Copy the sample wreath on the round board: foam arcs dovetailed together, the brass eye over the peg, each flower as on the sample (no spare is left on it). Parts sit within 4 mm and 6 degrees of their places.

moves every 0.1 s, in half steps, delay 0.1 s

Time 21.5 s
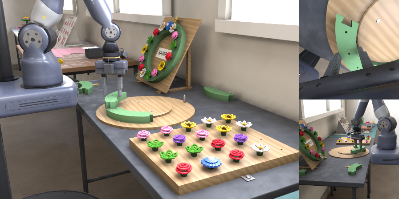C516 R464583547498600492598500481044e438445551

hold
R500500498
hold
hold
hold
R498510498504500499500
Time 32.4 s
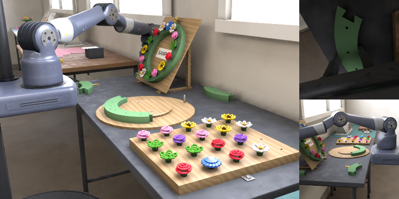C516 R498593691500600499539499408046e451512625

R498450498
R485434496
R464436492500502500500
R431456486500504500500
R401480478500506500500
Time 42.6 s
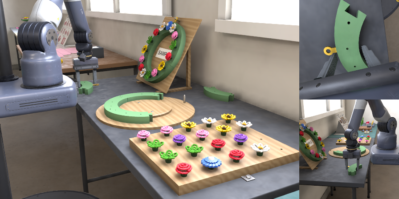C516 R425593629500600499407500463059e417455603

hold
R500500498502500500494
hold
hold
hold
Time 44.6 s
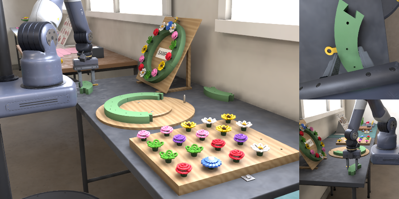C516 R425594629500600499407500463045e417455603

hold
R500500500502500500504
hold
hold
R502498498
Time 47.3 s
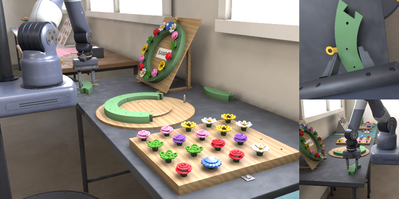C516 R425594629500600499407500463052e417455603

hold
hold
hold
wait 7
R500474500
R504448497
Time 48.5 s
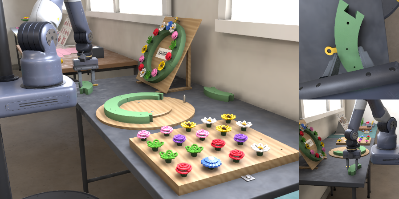C516 R425593629500600499407500463046e417455603

R514434485
R531438470500498500500
R558460445500494500500
R581484425500494500500
R593498415500494500500
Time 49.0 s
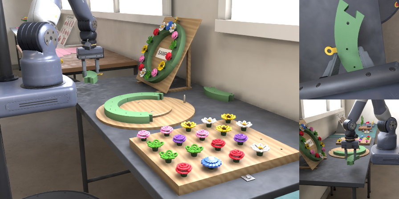C516 R437579618500600500408500460046e419445585

R597500412500492500500
R596500410500492498500
R594500411500492498500
R594502411498492498500
R596502410498492498500
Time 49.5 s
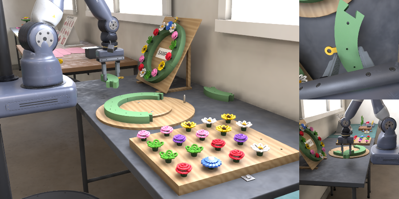C516 R460579597499600501411499454046e430445576

R597500412498494498500
R598500410498494498500
R598502410500492498500
R597500412500492498500
R586500420498492498500
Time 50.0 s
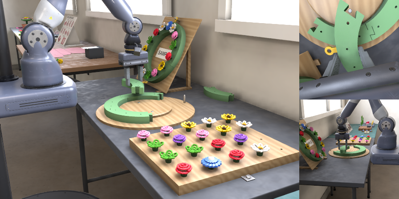C516 R486579574499600501414500449046e443448564

R572500433498494498500
R553500452
R535500468498498500500
R516502485
R505500495
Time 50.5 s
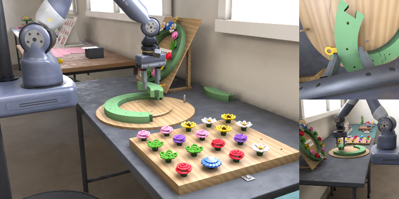C516 R501580561499600500416499445046e452453556

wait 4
R498500500
hold
hold
hold
R515500495
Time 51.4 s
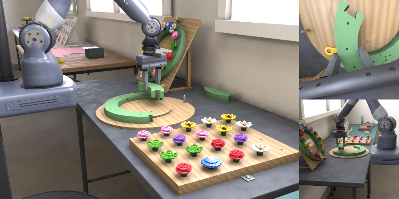C516 R501580561499600500416499445046e452453556

R535500492
R557502488502498500500
R566502485
R564504485
R555506487
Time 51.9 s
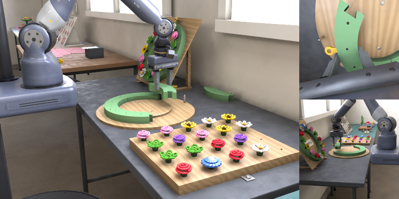C516 R516580558499600501417499445046e460459554

R535512492
R515514495
R504516497
R500516498500500498500
R498516500
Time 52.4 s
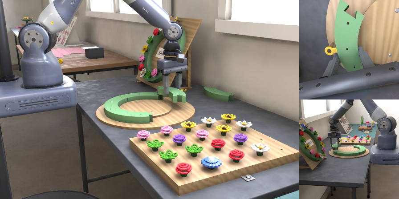C516 R521584557499600500417500445046e464463554

R498514500
hold
hold
hold
hold
R502508502500498500500
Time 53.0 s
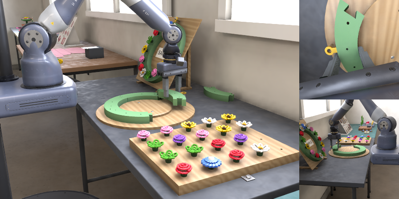C516 R521586557500600500417500445046e465464554

R503518504500496500500
R503524504
R500522502500498500512
R498512500
R498504498
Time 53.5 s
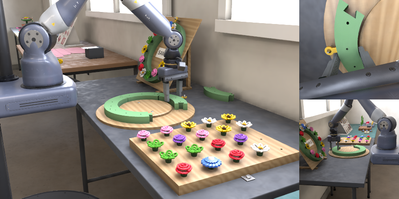C516 R521591557499600500418500443053e468467555

hold
hold
hold
R498478500
R502456502500500500503
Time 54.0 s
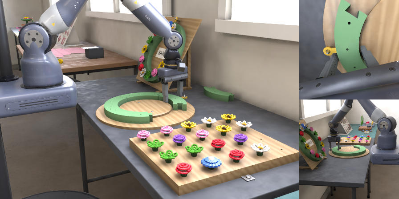C516 R521590557500600500418500443058e468467555

R515450507500500498500
R537456516501502496500
R566472531505502493500
R591490543507502491500
R604500549508500488500
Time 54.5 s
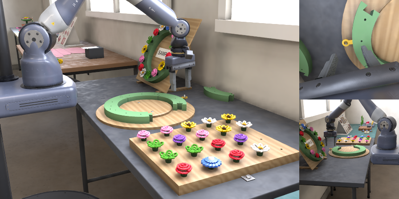C516 R535581564504600503417505444061e469468557

R606500549508500488500
R606498549508502488500
R601498548508502488500
R590502539506502489500
R572506532505502491500
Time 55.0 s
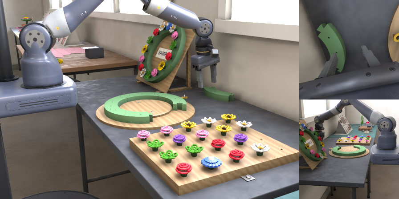C516 R560581576513599509418516445061e478481561

R546512522505500493500
R524514512
R509510505
R502504500500500498500
hold
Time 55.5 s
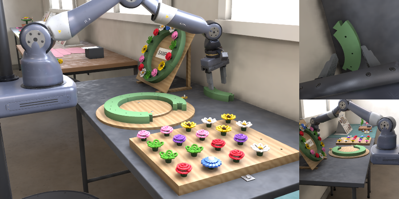C516 R569584580516598511418520446061e483492563

hold
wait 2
R498510498
R498524498
R500530498
R500528498
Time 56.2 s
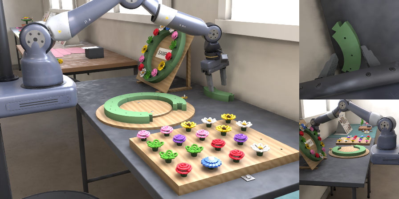C516 R569588580517598511418520446061e484494563

R498526498
R498520498500500500484
R498512498
hold
hold
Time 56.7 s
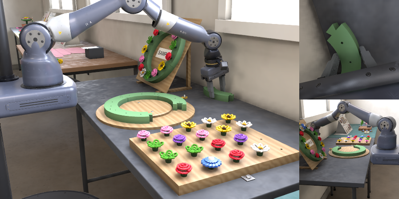C516 R569593580517598511418520446052e485497563

hold
hold
hold
hold
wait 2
R479500497
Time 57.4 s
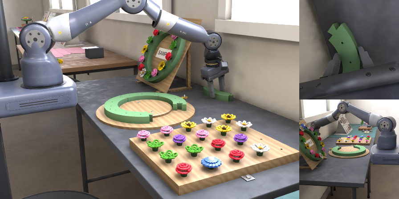C516 R569593579516598511418520446046e485497563

R461500495
R446498491
R443496489
R452496490
R464498494500500500514
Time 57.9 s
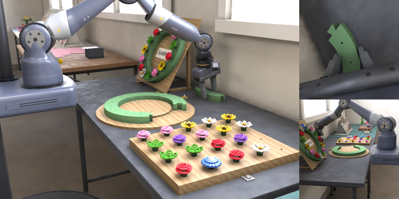C516 R559593578517598511418520446046e481487562

R479498497
hold
hold
hold
hold
R498476498500500500505
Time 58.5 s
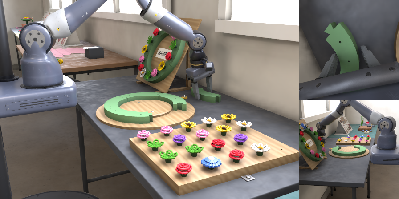C516 R555593577517598511418520446060e479483562

R498454498
R503452493494494511500
R506468489485488521500
R508484488482488523500
R504492489485490519500
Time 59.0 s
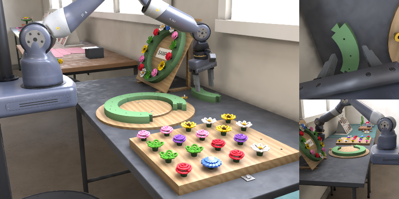C516 R555585576509599507420511442065e479483562

R501498494492494512500
hold
hold
hold
R504512499
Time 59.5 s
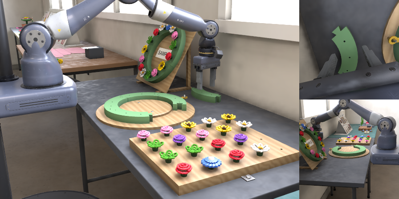C516 R556584575499600499422499437065e481488564

R506524499500498500500
R504532499
R502530500
R500528498
R498520498502500498482
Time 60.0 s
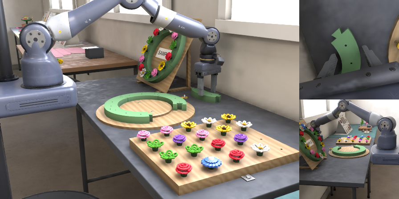C516 R557591575499600499423499437065e484493564

R498510500
R498502500500500500500
hold
R498498498500500500496
hold
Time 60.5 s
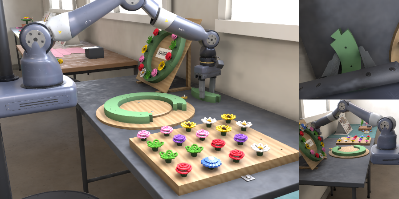C516 R557593575500600500423500437048e484494564

hold
hold
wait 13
R498478500
R498454498
R495436493500494500500
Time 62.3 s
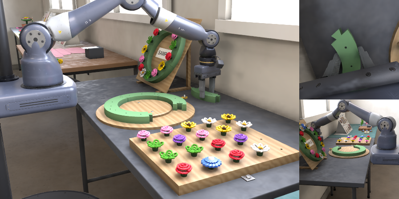C516 R557592574500600500423500437046e484493564

R487436482500484500500
R471456460500468500500
R457478438500452500500
R445492418500436500500
R437498407500426500500
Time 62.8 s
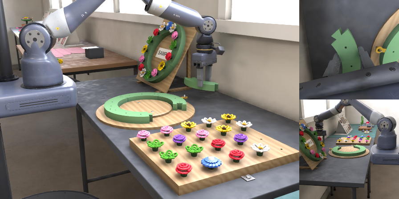C516 R552579566500600500439500421046e478481559

R431500402500420500500
R431498402498420500500
R432498402498420500500
R432498402500420500500
R433498404500422500500
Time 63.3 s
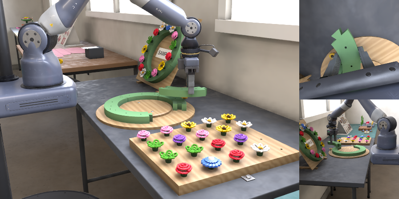C516 R535579541500600500507500400046e469468546

R433498406498422500500
R438498413498428500500
R446498424498436502500
R457500438498448502500
R465500449500458500500
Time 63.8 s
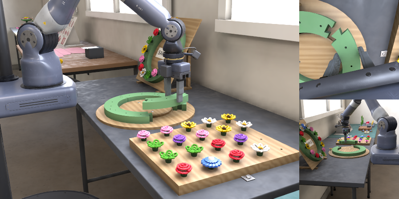C516 R518579517500600500568500426046e461462534

R476498466500472500500
R484498478498482500500
R490500490
R495500497500498500500
R500498500
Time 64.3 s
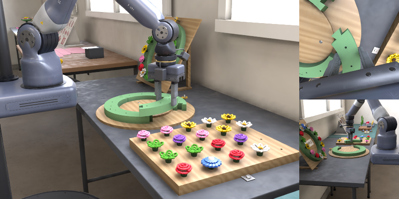C516 R512579508499600500584500445046e458460529

hold
hold
hold
R504500511504500499500
R512500524508500501500
R521500539513500502500
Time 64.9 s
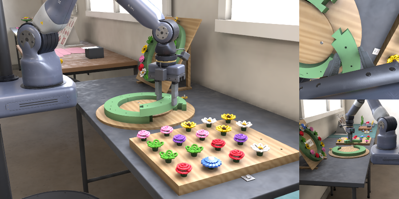C516 R513579510500600502584502445046e458461529

R525500549516500501500
R525500549516500501500
R521500541514500502500
R515506530510500500500
R509508519506500499500
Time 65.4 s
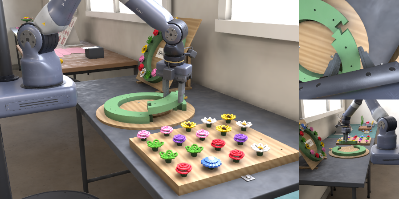C516 R519580521498599515584510446046e462464531

hold
hold
hold
R498504500
R498508500500502502500
R498508500
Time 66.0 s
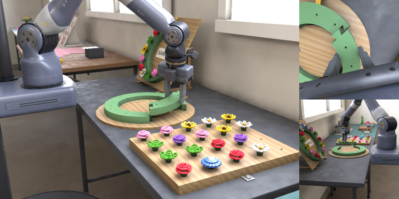C516 R520581523498599517584511446046e463465531

R500504500
R498502502
R497500505
R497498505
R494498503500500498500
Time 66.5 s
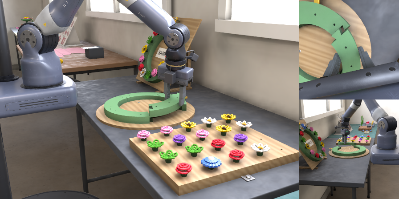C516 R520583523497599517583512446046e464466531

R494500503495500495500
R496500503488500492500
R497502505486498492500
R496502503488498492500
R498504500491500493500
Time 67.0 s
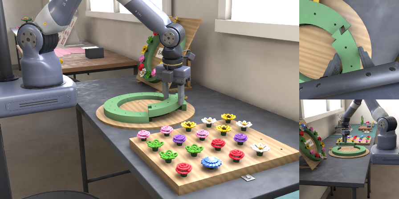C516 R519583524502599511584504446046e463464533

R500504498493500497500
R502502500496500499500
R500500500
hold
hold
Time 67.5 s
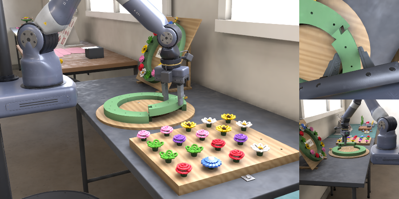C516 R519584524505600505584499446046e462463535

R497486494497500505500
R492474487491500508500
R485474470491500508500
R475484451495500505500
R472492442498502502500
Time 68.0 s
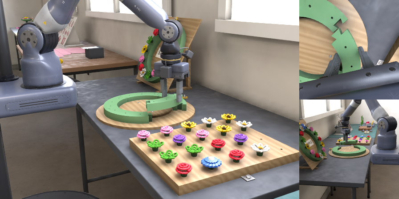C516 R517580519500600500584500446046e461461535

R472496446
R481498459
R487500472
R493500485
hold
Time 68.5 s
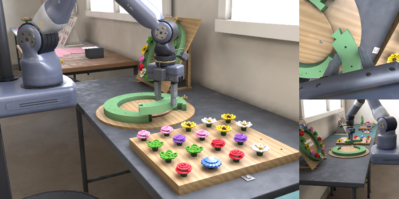C516 R512580508500600500583500445046e458460529

hold
hold
R504498513504500501500
R513498526510502500500
R521500541516502499500
R525500551522502498500
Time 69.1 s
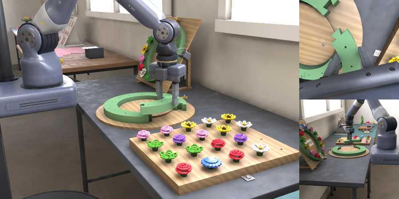C516 R514579511500600505583503444046e458461529

R527500550522502498500
R522502543518502499500
R513506530512502500500
R507508519508502499500
R503504508504500499500
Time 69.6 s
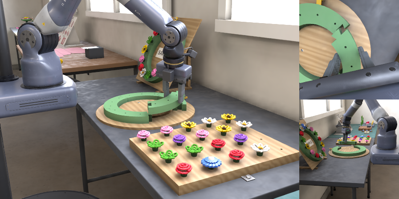C516 R520581522500598521582512444046e462464530

hold
hold
hold
R498504500
R498508500
R498508500
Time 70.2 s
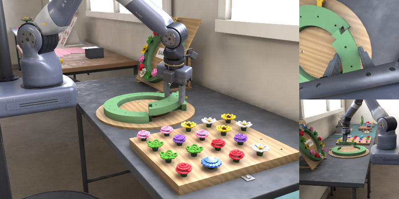C516 R520582523500598522582512444046e463465530

R500506502
R498502502
R497500505
R497498505
R494498503
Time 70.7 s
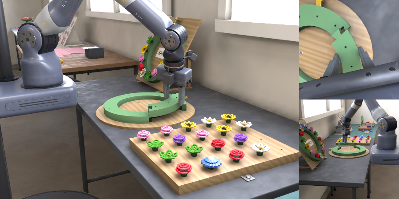C516 R520583524500598522582512444046e464466530

R494500503493500497500
R495500505488500492500
R497500505486500490500
R496500503488500492500
R498504500491500493500
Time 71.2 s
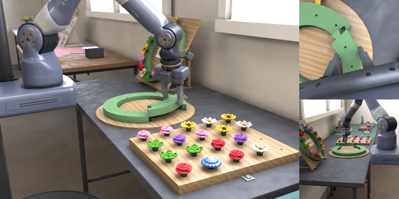C516 R519583524506599514583503444046e462463532

R502506498493500495500
hold
hold
hold
R502500500498502500500
R506502499498506502500
